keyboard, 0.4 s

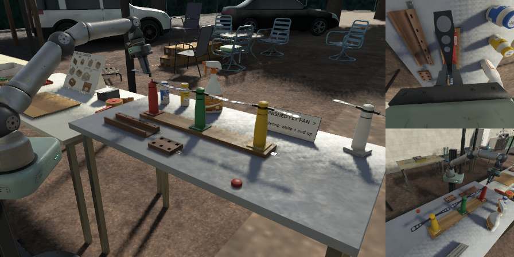R -227 334 1430, 27 94 -21, 62 0 79, 11. Base. Camera 566, 0 41 91, 100 0 0

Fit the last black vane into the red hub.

> d1 f10 s1 i3 j2 x4
